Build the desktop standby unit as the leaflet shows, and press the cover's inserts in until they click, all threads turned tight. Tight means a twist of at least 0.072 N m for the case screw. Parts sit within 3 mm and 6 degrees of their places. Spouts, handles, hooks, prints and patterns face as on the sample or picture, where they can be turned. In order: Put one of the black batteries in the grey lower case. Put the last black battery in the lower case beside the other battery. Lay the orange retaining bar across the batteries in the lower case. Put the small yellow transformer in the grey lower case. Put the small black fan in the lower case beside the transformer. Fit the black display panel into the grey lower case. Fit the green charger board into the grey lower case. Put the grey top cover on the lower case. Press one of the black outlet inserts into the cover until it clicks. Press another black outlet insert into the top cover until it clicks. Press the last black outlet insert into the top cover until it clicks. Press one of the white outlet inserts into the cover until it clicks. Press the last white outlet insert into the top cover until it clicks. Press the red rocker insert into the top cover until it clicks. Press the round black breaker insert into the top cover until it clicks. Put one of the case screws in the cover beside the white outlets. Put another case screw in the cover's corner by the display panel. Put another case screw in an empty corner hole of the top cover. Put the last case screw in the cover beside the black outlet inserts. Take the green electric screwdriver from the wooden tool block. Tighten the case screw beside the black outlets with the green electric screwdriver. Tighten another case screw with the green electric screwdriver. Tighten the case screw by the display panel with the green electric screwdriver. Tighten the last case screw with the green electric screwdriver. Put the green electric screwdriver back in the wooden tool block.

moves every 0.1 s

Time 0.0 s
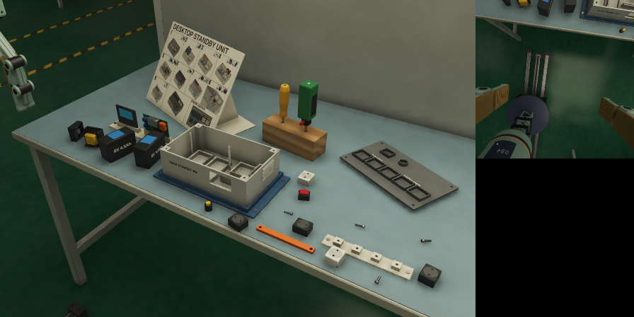C534 R383596459500600500583500445176e310431412

hold
B504500500
B513500500
B526500500
B538500500
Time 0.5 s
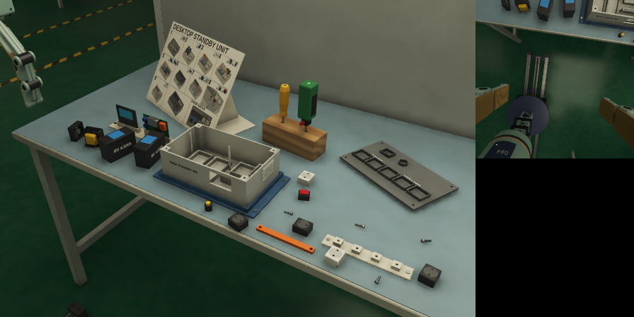C534 R385596463501600500583500445176e313431416

B549500500
B556500500
B561500500
B561500499
B559500499
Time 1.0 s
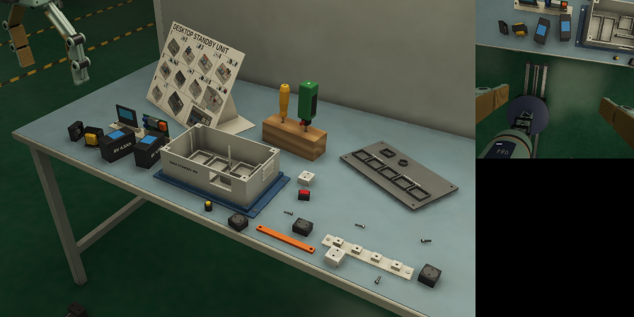C534 R403596490500600500583500445176e329431440

B553500500
B545500500
B534500500
B522500500
hold
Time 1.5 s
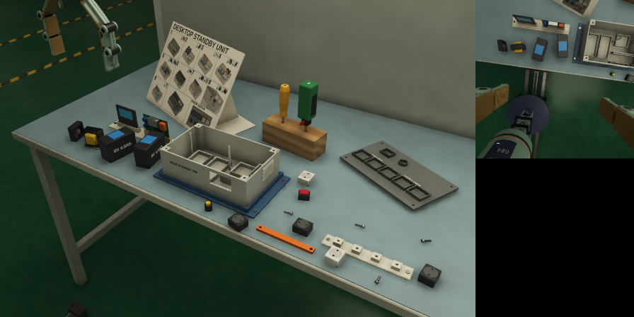C534 R414596505500600499583500445176e341431458

hold
hold
hold
hold
hold
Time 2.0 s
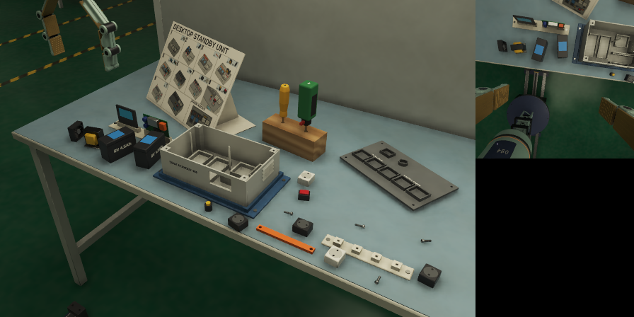C534 R414596505500600500583500445176e341431458

R504500505500503500460
R509501511500507500460
R517503520500512500460
R522505526500517500500
R524510529500519500460
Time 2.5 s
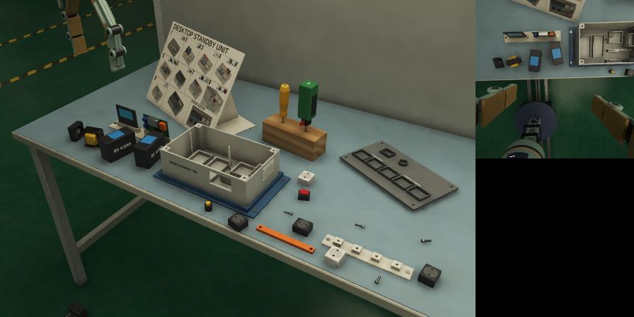C534 R420597512500600499573500431152e347435463

R523515528501519500460
R521521525501519499469
R519526522501519499500
R516530520501519499500
R515533517501519498500
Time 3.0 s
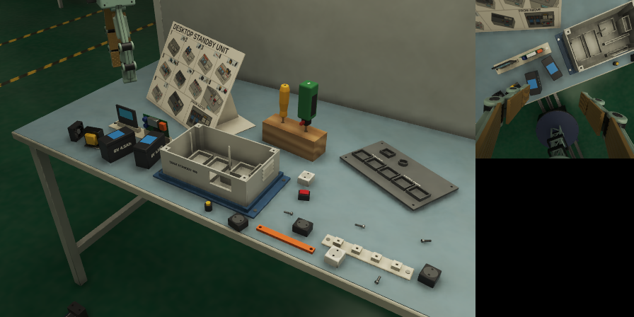C534 R430608525499600499544499410107e361444476

R512536513501519498500
R509537511502519498500
R508538509502519499500
R506539508501520499500
R505539506501520499500
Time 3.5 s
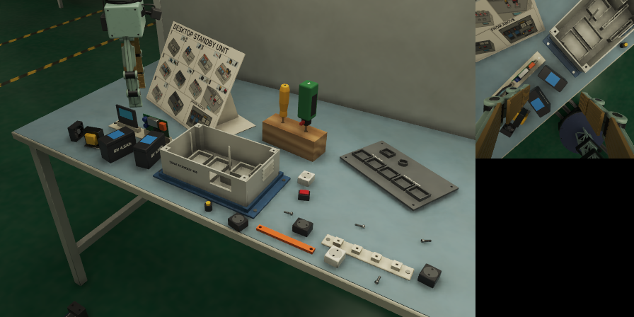C534 R436628531499600499510499400107e373456486

R503539505501519499500
R503539503501519499500
R502540503500519499500
R502539502500519499500
R501537501501518499500
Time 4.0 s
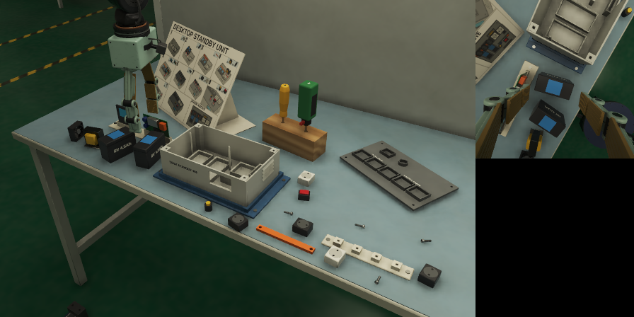C534 R437649533499600499474499403107e384468494

R500529500501514499500
R500519500501509499500
R500509500500504499500
hold
hold
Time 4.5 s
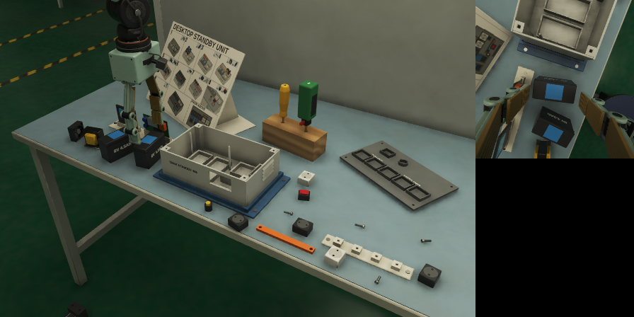C534 R437658533500600500460499408107e388473497

R499499500
hold
hold
R501506500
R501513501
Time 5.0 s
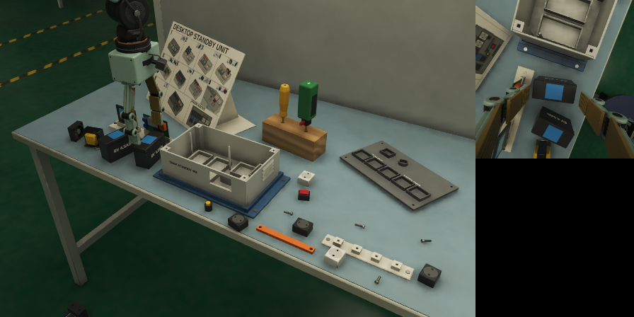C534 R437660533500600500460500408107e388473497

R501518501
R501518501
R500516500
R500513500
R500508500
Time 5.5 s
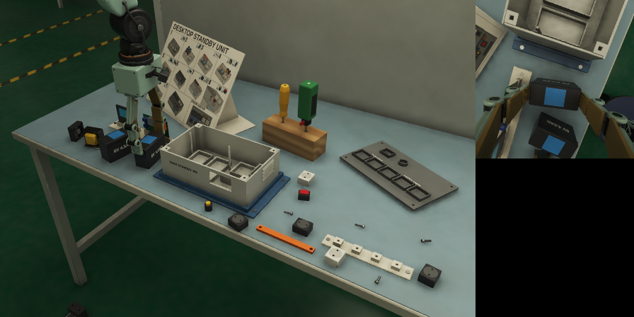C534 R437668534499600500460499408107e392479500

hold
hold
R500499499501500500460
R500500500500500500460
R500500500500500500460
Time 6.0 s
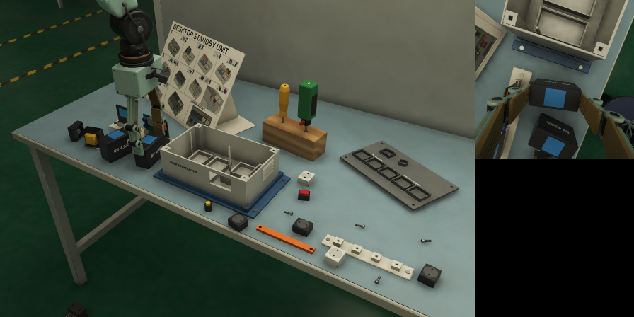C534 R438668533500600500460500408101e393480500

R499500501500500500460
R500500500500500500490
R500500500500500500490
R500500500500500500490
hold
hold
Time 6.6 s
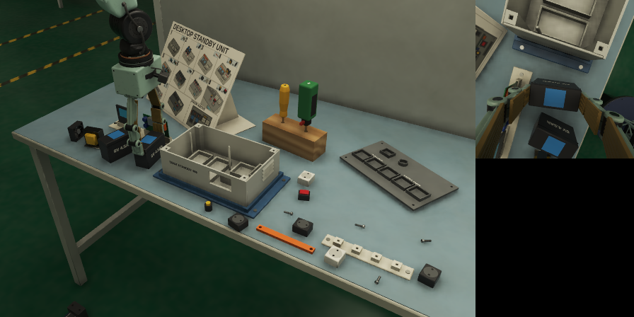C534 R437668533500600500460500408100e393480500

R500500500
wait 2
R500494500
R500487500500501500500
R501473500500502500500
R503461499500503500500
R507450497500504500500
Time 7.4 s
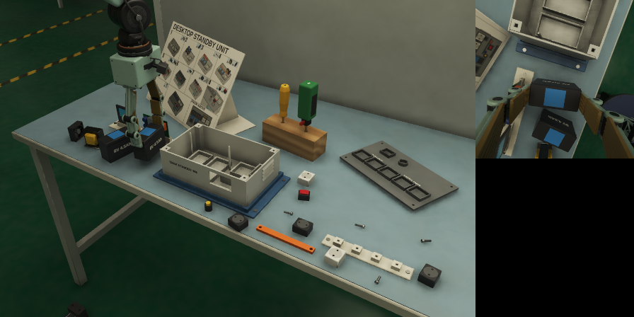C534 R438659533500600500458500409100e388474497

R512447496500504500500
R518452493500504500500
R526460491500504499500
R533473487500504499500
R539482485501504500500
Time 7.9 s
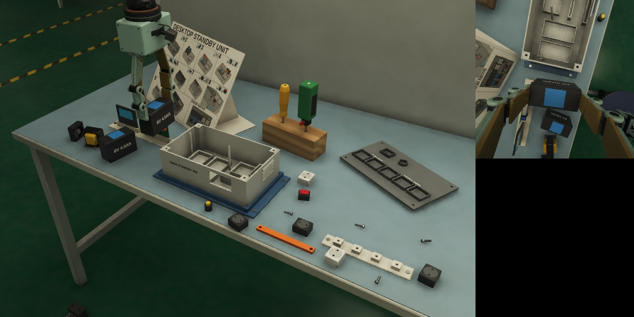C534 R447638530500600500452499412100e384464487

R545494482501504499500
R546501481500504499500
R539508485500503498500
R530515489500503498500
R517523493
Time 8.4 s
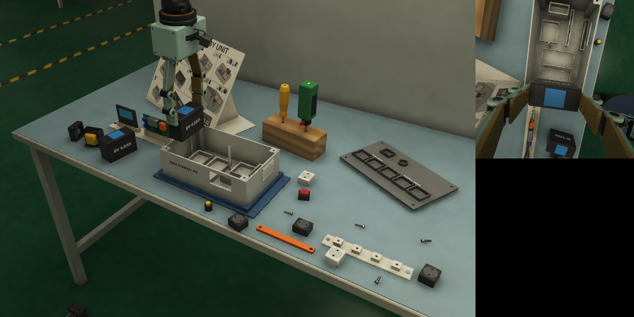C534 R469639521498600500446499416100e397472481

R507530496
R501535499
R499536501
R499528501
R499517500
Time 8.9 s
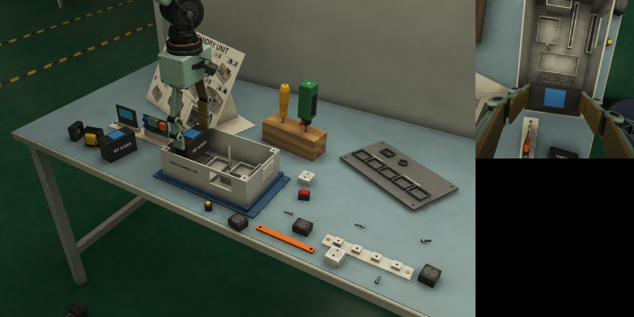C534 R471657520499600500445500416100e404482485

R499505499
R500500500500501499500
hold
hold
hold
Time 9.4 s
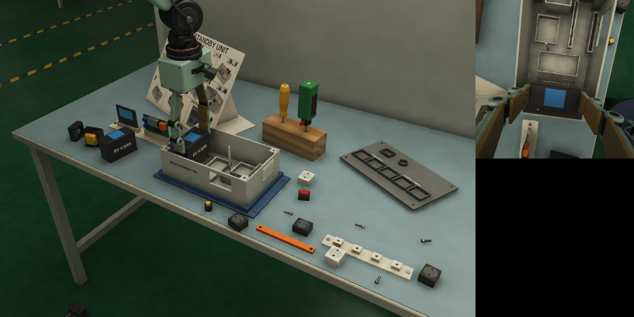C534 R471659520500600500445500417100e405483486

R500500499
R500501499
R500503499
R500502500
R501503500
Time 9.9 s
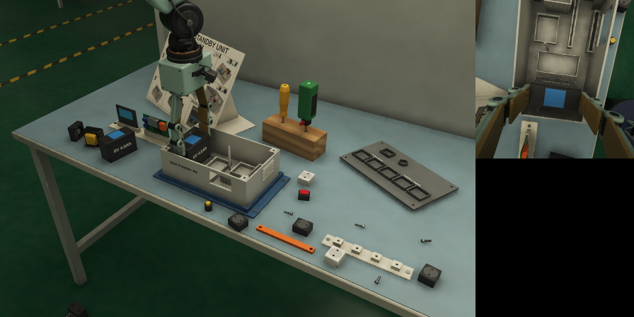C534 R471661520500600500445500417100e406484486

R500503500
R500503500
R500503500
R500503500
R500503500
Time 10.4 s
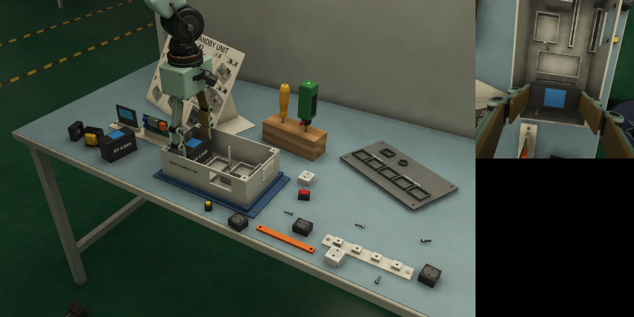C534 R472664520500600500445500417100e407486486

R499502500
R499502500
hold
hold
R500498500
hold
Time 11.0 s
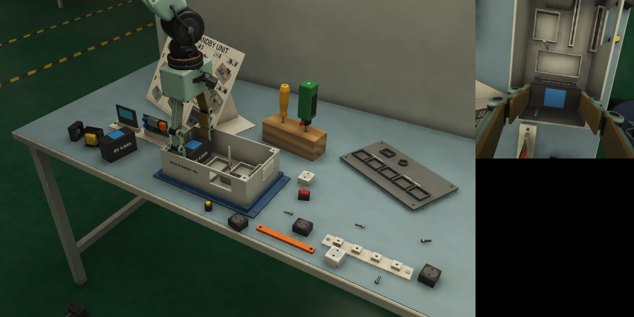C534 R471665520500600500445500417100e408487487

hold
hold
hold
R500498500500500500510
R500500500500500500508
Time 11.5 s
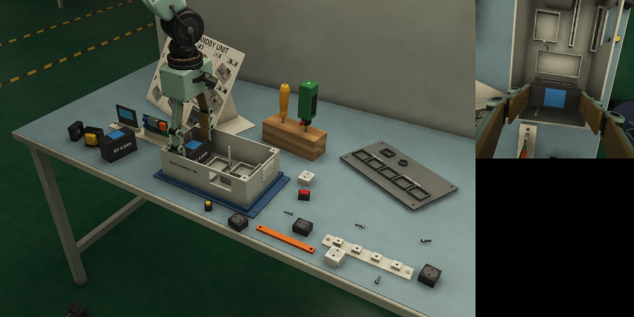C534 R472665520500600500445500417102e408487487

hold
hold
hold
R500496500
R500491499
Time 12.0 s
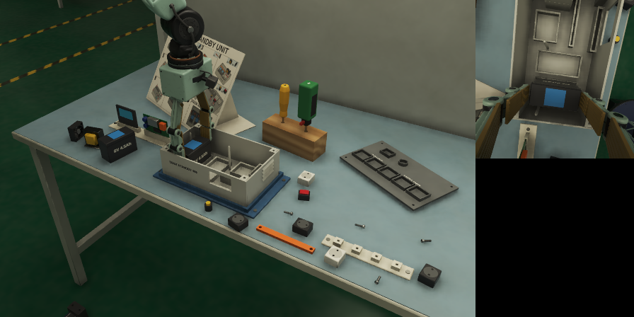C534 R472665520500600500445500417108e407487487

R499481499
R499473500500500500509
R494472503500501500500
R486479506
R473489510500502501500
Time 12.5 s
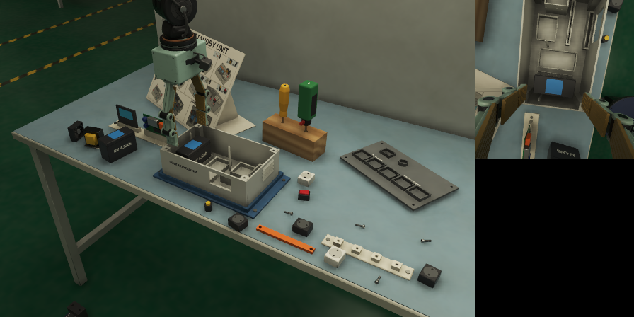C534 R468652522501600501444501417117e401478485

R460496514499504501500
R451500517499504501500
R447501519500504500500
R447501519500504501500
R446501519500504501500
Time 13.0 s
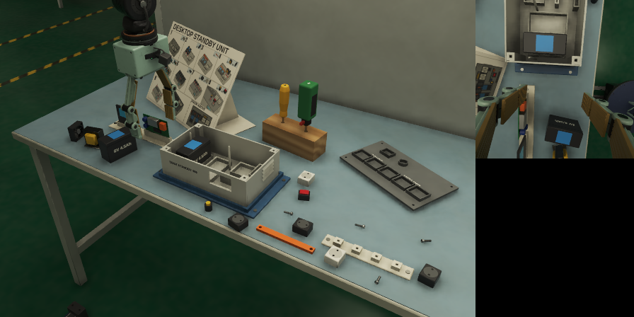C534 R441652531501600500437501422117e388470492

R447503519500504502500
R447504519500504502500
R450506518500504502500
R453508517500503502500
R464510512500502502500
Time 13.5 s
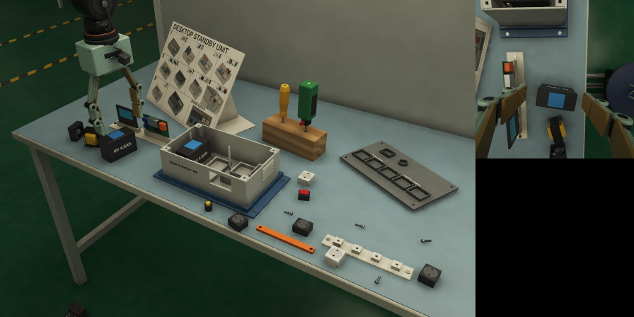C534 R415655540502600500432501426117e375466502

R478510508500502502500
R491508503
R498504501
hold
hold
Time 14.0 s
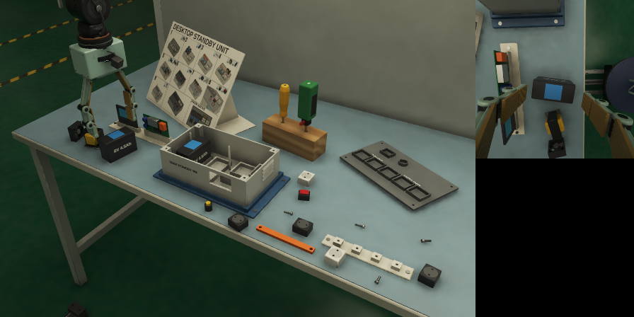C534 R411658541500600499431500427117e374467505

R501507501501500501500
R501513502
R502518502
R501517501
R500516500
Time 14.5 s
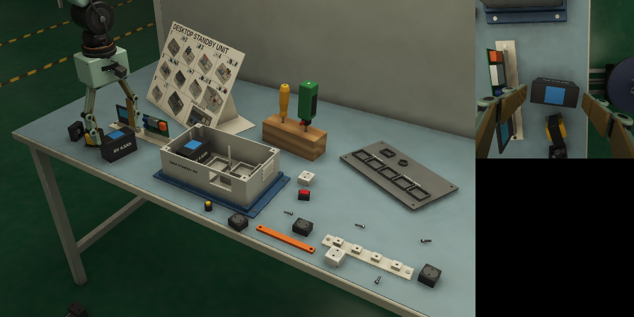C534 R412665542499600500431499427117e377472508

R500513501
R500508501
R500503500
hold
R500499500500500500460
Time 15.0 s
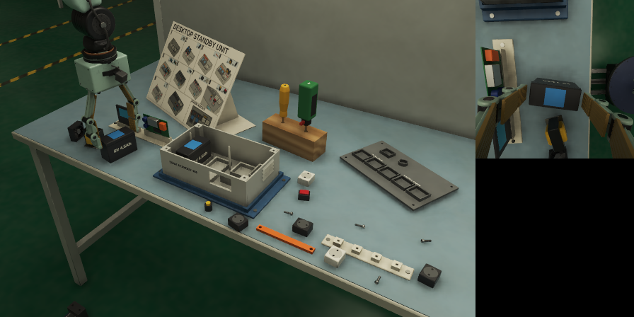C534 R412668542499600500431500427117e379475510

R500500500500500500460
R500500500500500500460
R500500500500500500460
R500500500500500500490
R500500500500500500490
R500500500500500500490
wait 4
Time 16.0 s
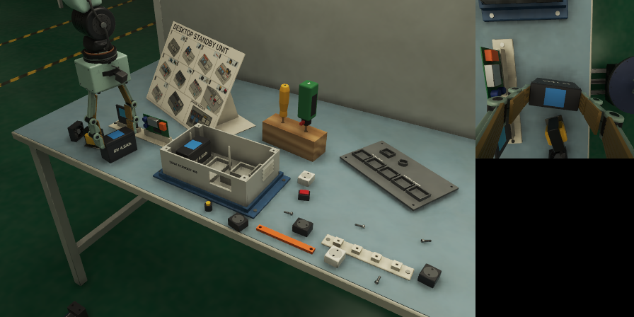C534 R412668542499600500431500427100e379475510

R500493500
R501484500500499500500
R504469498
R510455496500498500500
R519450492500497500500
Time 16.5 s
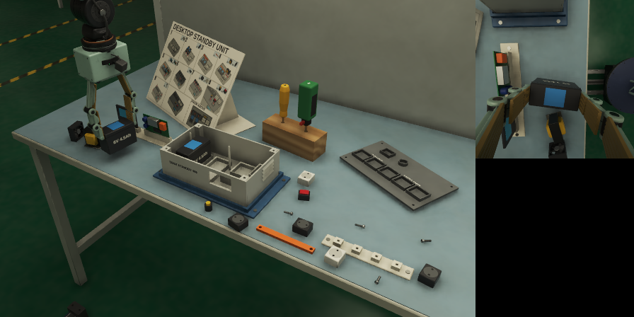C534 R413660541499600500432500427100e375467504

R529453488501497500500
R540464483501497500500
R547472480500497500500
R551482479500498499500
R553488477500498498500
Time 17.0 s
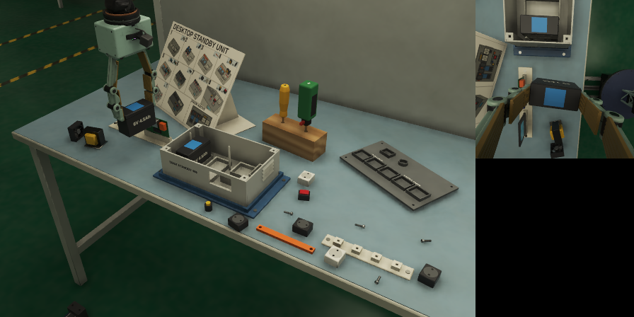C534 R434640532497600500437498423100e379462490

R553494477500497497500
R554496477500497498500
R554498478500497498500
R555499477500497498500
R553500477
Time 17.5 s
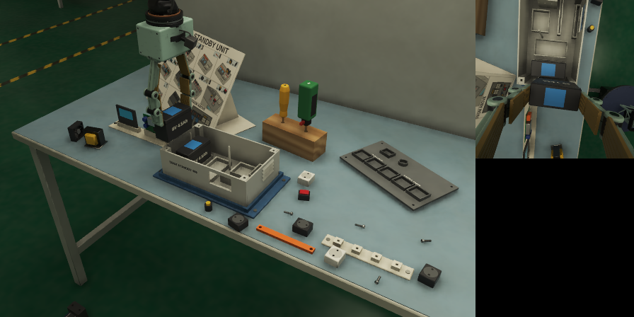C534 R459639522497600501441499419100e393469481

R552501478500498497500
R547503480500497497500
R539507484
R524515490500499498500
R513522495500499498500
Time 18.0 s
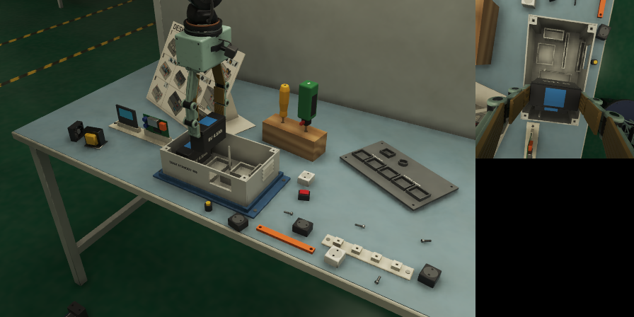C534 R484641512498600501444499417100e406479476

R504532499
R500537501
R498532501
R498520501
R499507500
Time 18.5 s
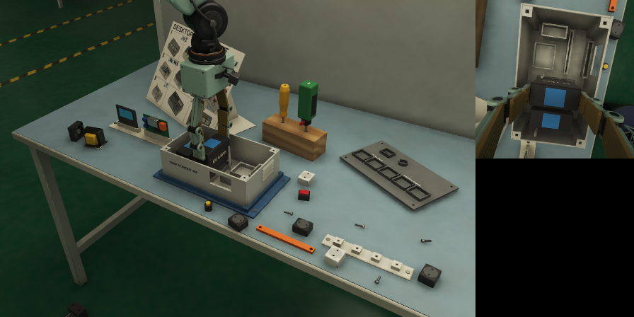C534 R485659511499600501445500417100e412488478

hold
hold
hold
R499498500
R499500500
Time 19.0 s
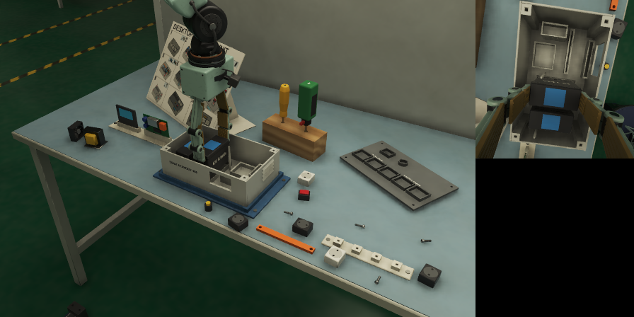C534 R485660511499600501445500417100e413488478

R499501500499500499500
R499503500
R499503501
R500503501
R500503500
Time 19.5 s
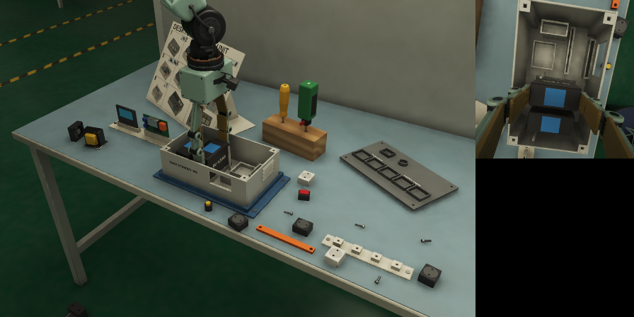C534 R485662511500600500445500417100e413489480

R500503500
R500504500
R499503500
R500502499
R500500500
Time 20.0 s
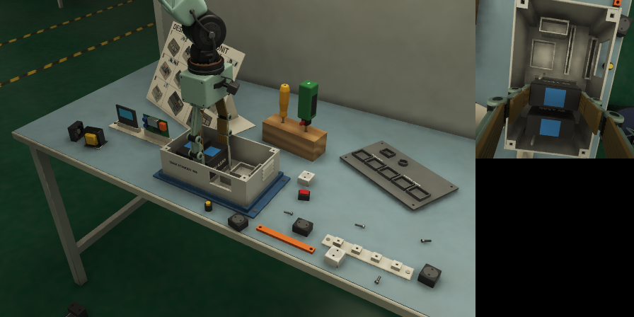C534 R485665511500600500445500417100e414491480

hold
hold
hold
hold
R500501500500500500510
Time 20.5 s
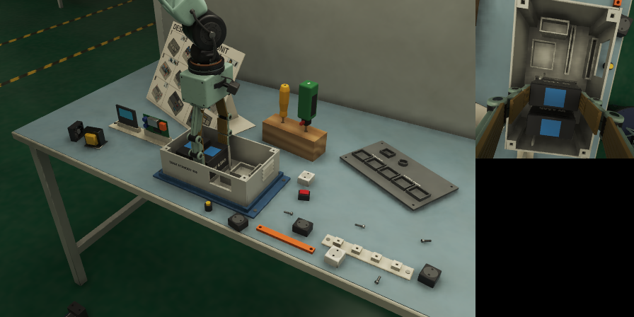C534 R485665511500600500445500417100e414491480

R500501500500500500508
hold
hold
hold
R500494499
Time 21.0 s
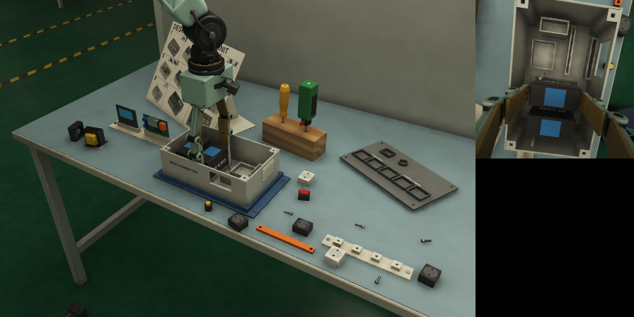C534 R485665511500600500444500417108e414492480

R500487500
R500477499
R501472498
R506473491
R512479482500500500460
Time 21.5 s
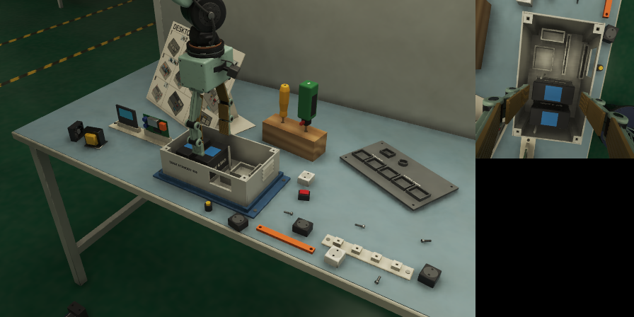C534 R486654510501600500445500417108e410485477

R520487469500500501460
R525490459500500501460
R529494454500500500460
R530497453500500500460
R530498452500500500460
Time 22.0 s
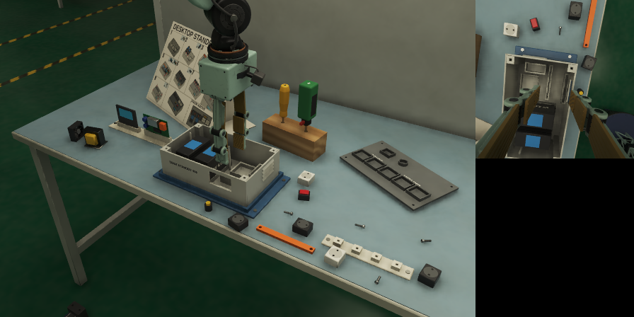C534 R501649487499600501445500417058e416485464

R530500452499500499467
R530503453499500499500
R529506454
R529511453
R527516456
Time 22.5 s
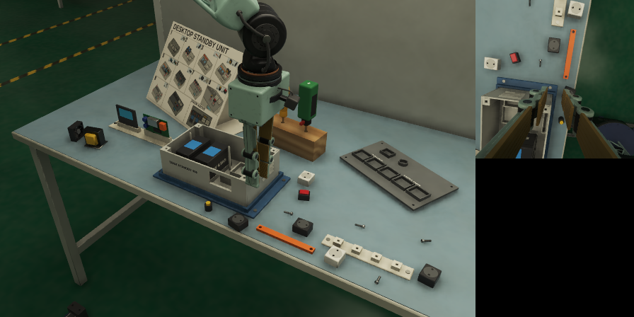C534 R515651465499600501445500417033e425493449

R525525460
R522532467
R516538476
R510539485
R504532493
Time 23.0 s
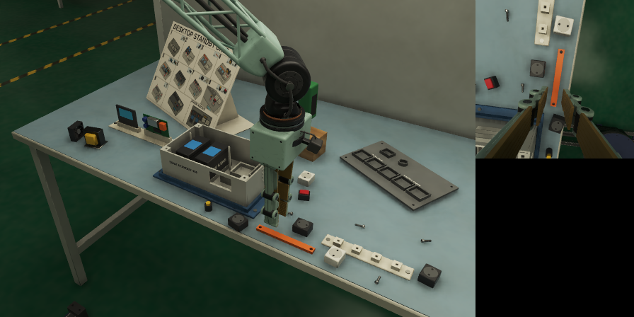C534 R525667449498600501445500417033e435508440

R501521499
R500508501
hold
hold
hold
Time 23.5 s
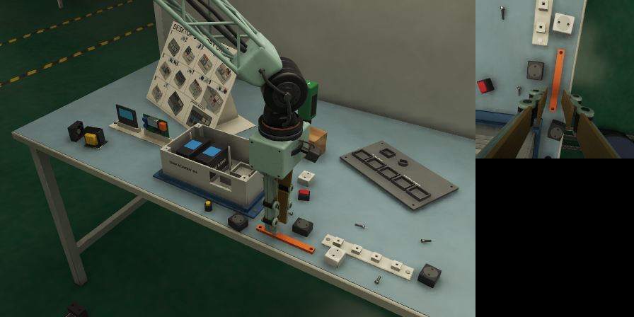C534 R525673448500600500445500417033e436511440

R500505500
R500509500
R500514500
R499515500
R499514499
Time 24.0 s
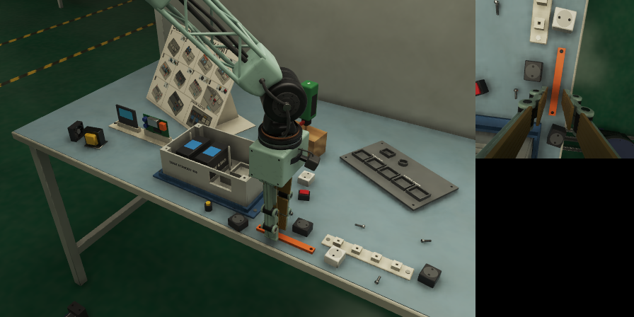C534 R525678448500600500445500417033e438514440

R500510499
R500504500
hold
R500500500500500499478
hold
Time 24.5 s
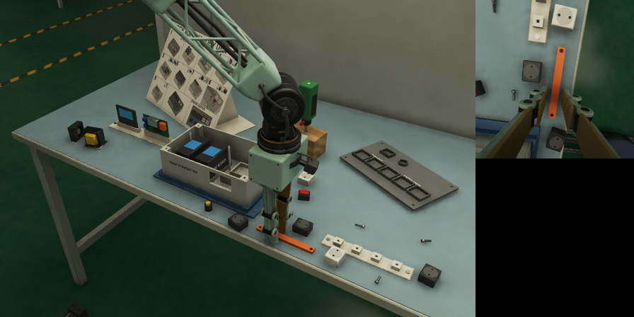C534 R525680448500600500445500417031e439516440

hold
hold
hold
hold
R500500500500500500494
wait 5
R500493501
R500485501
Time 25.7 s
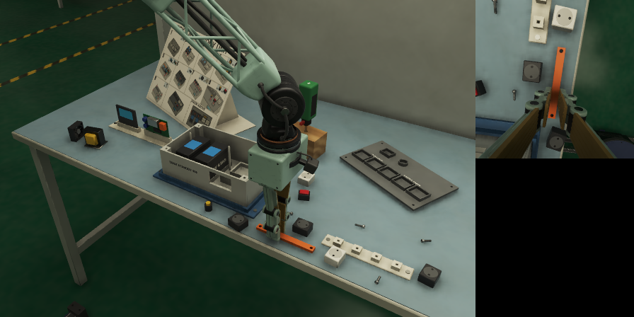C534 R525680448501600500445500417015e438515440

R499471501
R498460503500500501500
R495451508
R492449513
R487454521
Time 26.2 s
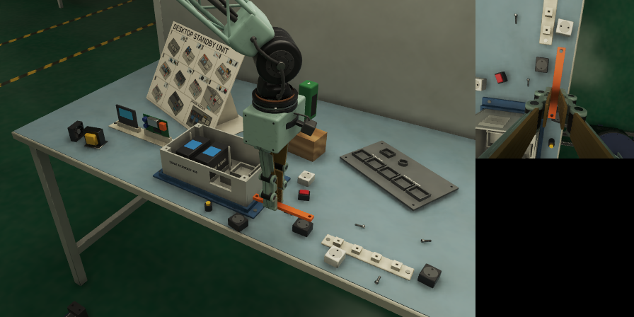C534 R523659451501600500445501417015e431500441

R483461528
R478473537
R475483543
R473493546
R472498547
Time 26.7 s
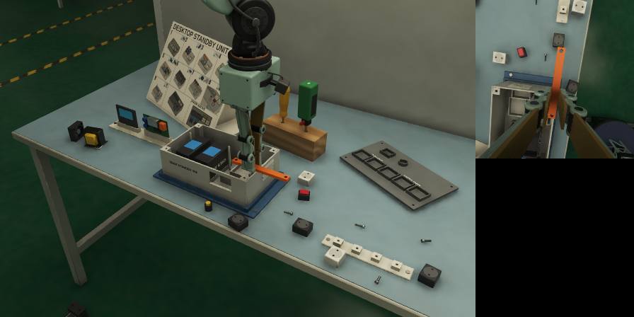C534 R510646473501600499445500417015e420488452

R471501548
R470501548
R471502548
R472502548
R472502547
